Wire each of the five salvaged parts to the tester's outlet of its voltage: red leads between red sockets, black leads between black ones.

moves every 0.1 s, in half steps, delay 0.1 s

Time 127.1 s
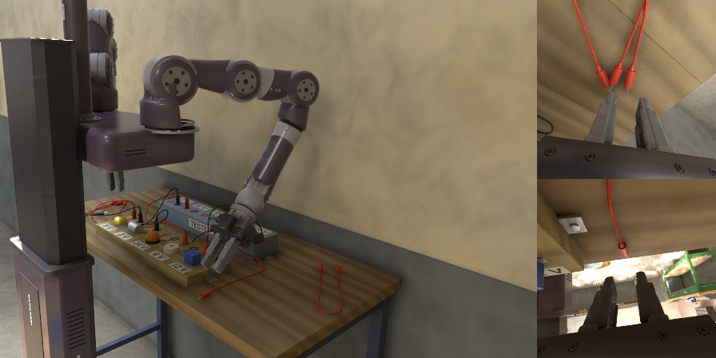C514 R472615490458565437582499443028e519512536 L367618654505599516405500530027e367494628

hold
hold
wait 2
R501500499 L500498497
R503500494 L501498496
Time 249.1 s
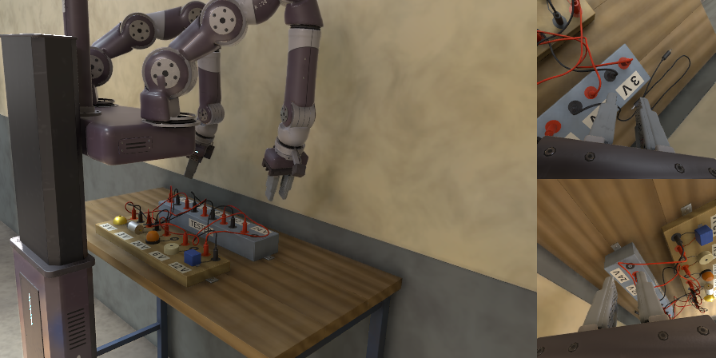C514 R508579521483593534410500455028e510457501 L440589613469591528503471596027e445469593

L487498524503468486500
L490498516503480492500
hold
hold
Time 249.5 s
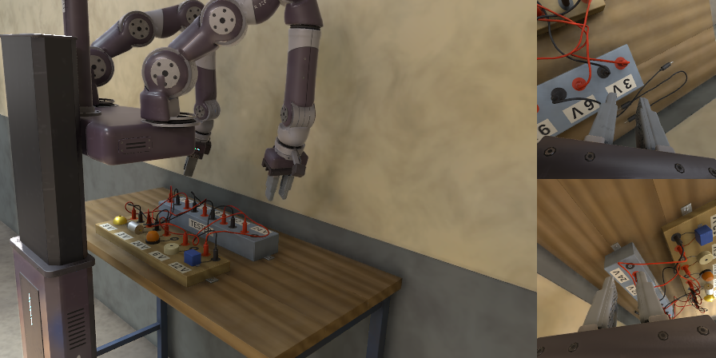C514 R508579522483593534410500455028e510457501 L439589617471593525483470594027e443468597

hold
hold
hold
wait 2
L490498510501486493500
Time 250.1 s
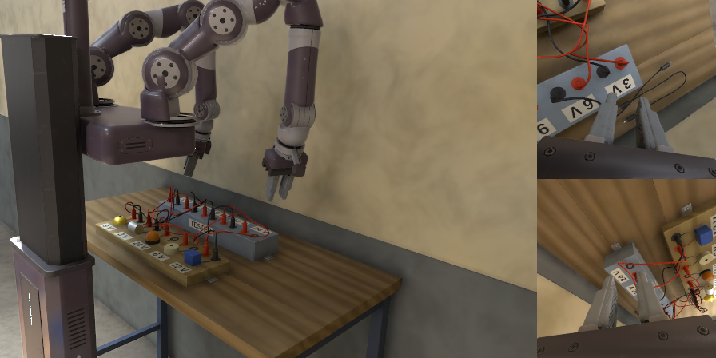C514 R508579521483593534410500455028e510457501 L439589617471592525483469594027e443468597

L487498521504470487500
L484498527506464486500
L483496528507464484500
L482496527507466484500
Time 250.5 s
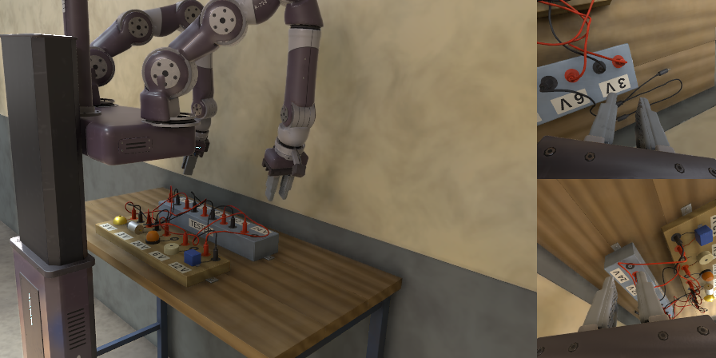C514 R508579521483593534410500455028e510457501 L437589621474594522461469587027e438466602

L483496525507466484500
L484496524509464486500
L484496524510464487500
L483498525510466487500
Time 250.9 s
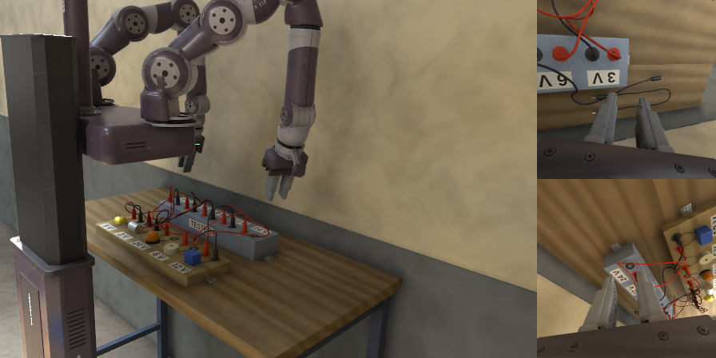C514 R508579521483593534410500455028e510457501 L434588626479595521440470574027e434465606

L483498525509466489500
L483498525509466489500
L483496525510464487500
L482496524511464489500
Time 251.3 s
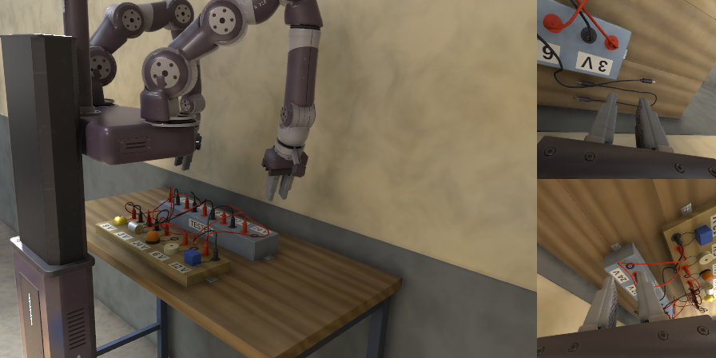C514 R508579521483593534410500455028e510457501 L430588632482596523418473550027e427465609

L482496524510466490500
L482498524510466490500
L483498523513464490500
L482496521511464492500e486504506
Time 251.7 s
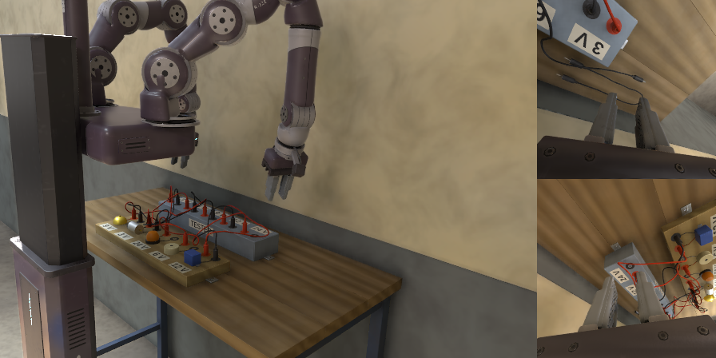C514 R508579521483593534410500455028e510457501 L427588638483595525406477525027e423466610

L482496521511464492500e489502508
L483500523511466492500
L483506523513466493500
L482514521511464494500
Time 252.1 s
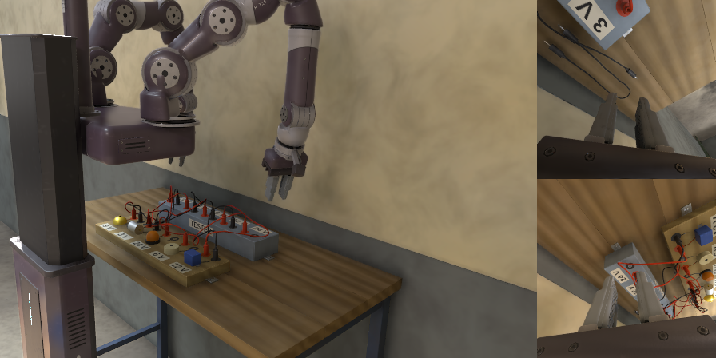C514 R508579521483593534410500455028e510457501 L423588643482594529402482497027e420467612

L480522520511464494500
L480532520511464494500
L482540521511464494500
L484548518511464494500
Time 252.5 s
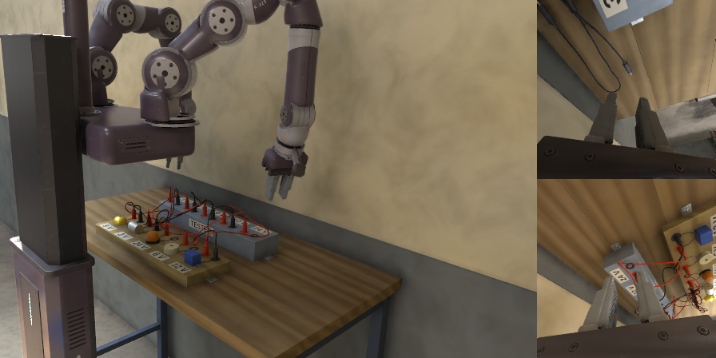C514 R508579521483593534410500455028e510457501 L420592647478593530405487472027e419473614

L484554516513464496500
L486556514513464496500
L487556510511464497500
L489554508511464497500
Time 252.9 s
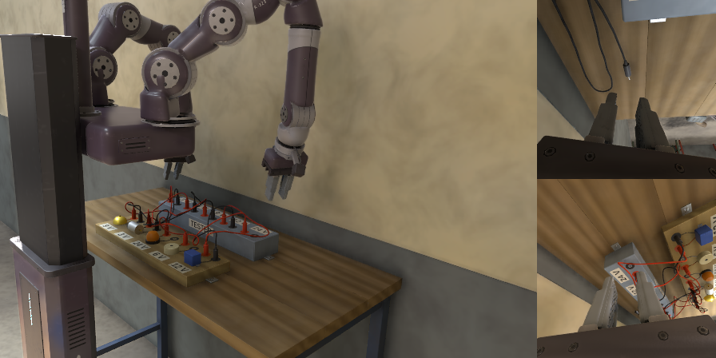C514 R508579522483593534410500455028e510457501 L417604651472591531416493446027e420486617

L492550506510466496500
L493538501508474497500
L494526500504482499500
L497512500503492500500
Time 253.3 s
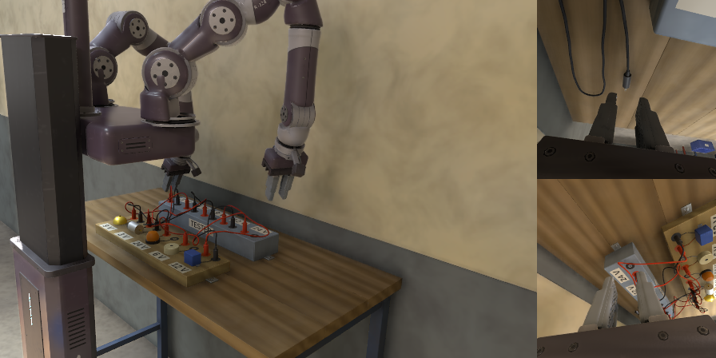C514 R508579522483593534410500455028e510457501 L415616652466589530433499425027e422499619

hold
L499498499501500499500
hold
hold
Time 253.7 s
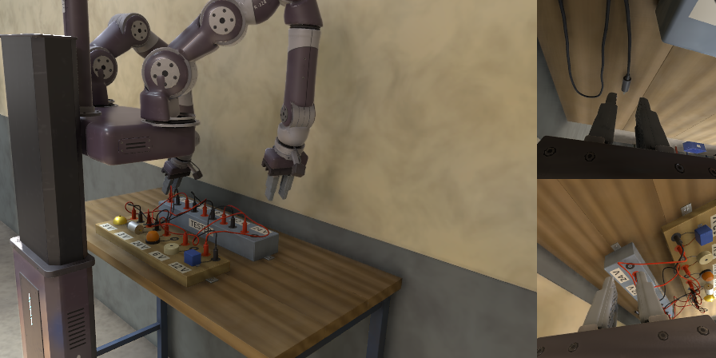C514 R508579521483593534410500455028e510457501 L415617652465589530435500424027e422499619

hold
hold
L500500500
L500498500
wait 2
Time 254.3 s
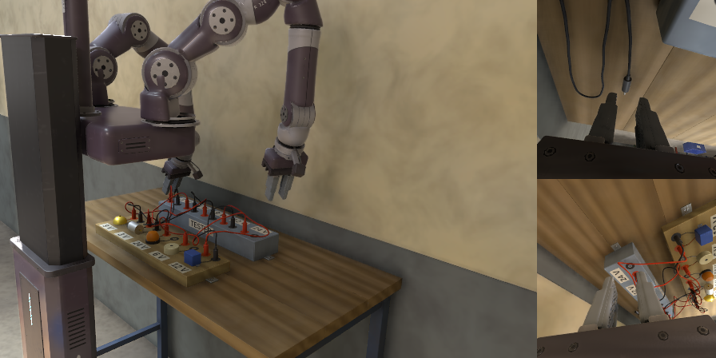C514 R508579522483593534410500455028e510457501 L416617652465589530435500424027e422499619

hold
L494514506507500510493e517526503
Re500500503 L489530511517498520500e525556494
L489538511521498524500
L492536508521500524500
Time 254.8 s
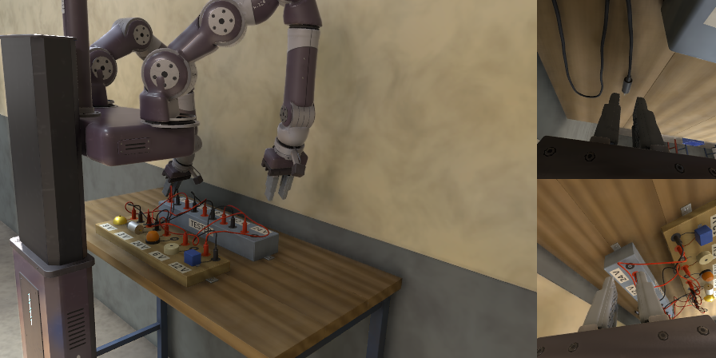C514 R508579521483593534410500456028e510457501 L415620654459584534436500423020e425505618

L492532506517500520500
L492524503514500514500
L496518501508500509500
L497512500
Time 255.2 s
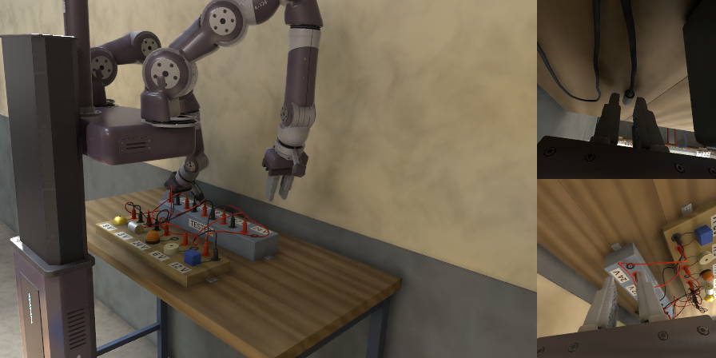C514 R508579522483593534410500455028e510457501 L413627655447572544437500423020e428519615

L499506499
hold
hold
L497504500499502499480
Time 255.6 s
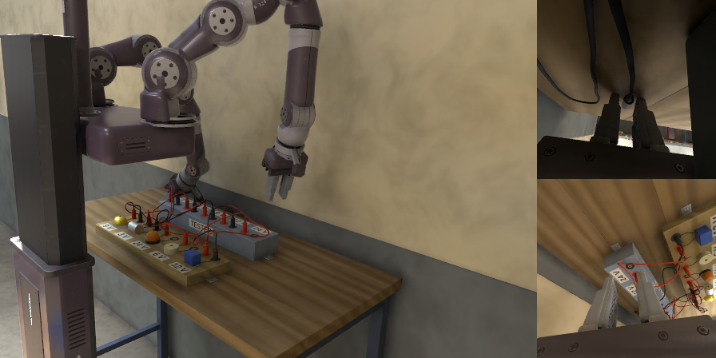C514 R508579521483593534410500455028e510457501 L413628655445570545437500423020e429522614

hold
hold
hold
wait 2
L496492499
